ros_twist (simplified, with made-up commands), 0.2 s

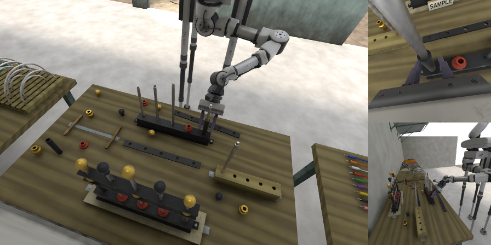R 744 144 913, 72 0 -70, 0 -100 1, 42. Base. Camera 1247 164 1556, -61 -15 -78, -30 95 5

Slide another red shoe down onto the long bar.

twist: {linear: {x: -0.050, y: -0.001, z: 0.019}, angular: {x: 0.00, y: 0.00, z: 0.00}}
gripper: {position: 0.042}
cmd_vel: {linear: {x: 0.000, y: 0.000}, angular: {z: 0.00}}
